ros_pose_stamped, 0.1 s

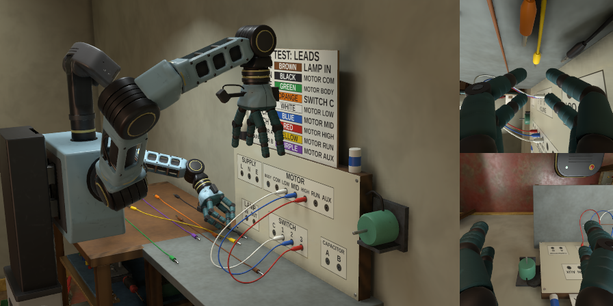R 320 -419 444, 0 0 -100, 0 100 0, 112, tips 19 -66 131, 19 66 131, -19 66 131, -19 -66 131. L 543 185 66, 14 -75 -64, 98 19 0, 22, tips 19 19 131, 19 -19 131, -19 -19 131, -19 19 131. Base. Camera -315 -1511 691, 45 87 -20, 88 -47 -3
right_pose: {position: {x: 0.3202, y: -0.4188, z: 0.4435}, orientation: {x: 0.000, y: -1.000, z: -0.001, w: 0.001}}
right_gripper: {position: 0.1117}
right_thumb: {thumb_x: 0.0186, thumb_y: -0.0659, thumb_z: 0.1311}
right_index: {index_x: 0.0186, index_y: 0.0657, index_z: 0.1312}
right_middle: {middle_x: -0.0186, middle_y: 0.0657, middle_z: 0.1312}
right_ring: {ring_x: -0.0186, ring_y: -0.0657, ring_z: 0.1312}
left_pose: {position: {x: 0.5429, y: 0.1853, z: 0.0655}, orientation: {x: 0.576, y: 0.699, z: -0.271, w: 0.325}}
left_gripper: {position: 0.0218}
left_thumb: {thumb_x: 0.0187, thumb_y: 0.0189, thumb_z: 0.1307}
left_index: {index_x: 0.0186, index_y: -0.0191, index_z: 0.1309}
left_middle: {middle_x: -0.0186, middle_y: -0.0193, middle_z: 0.1308}
left_ring: {ring_x: -0.0186, ring_y: 0.0192, ring_z: 0.1309}
base: {forward: 0.0000, left: 0.0000, turn_left: 0.000}

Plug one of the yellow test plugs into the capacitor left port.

right_pose: {position: {x: 0.3204, y: -0.4189, z: 0.4435}, orientation: {x: 0.000, y: -1.000, z: 0.000, w: 0.001}}
left_pose: {position: {x: 0.5447, y: 0.1773, z: 0.0599}, orientation: {x: 0.576, y: 0.700, z: -0.271, w: 0.325}}
left_index: {index_x: 0.0186, index_y: -0.0196, index_z: 0.1309}
left_ring: {ring_x: -0.0186, ring_y: 0.0193, ring_z: 0.1309}
base: {forward: 0.0000, left: -0.0002, turn_left: 0.000}
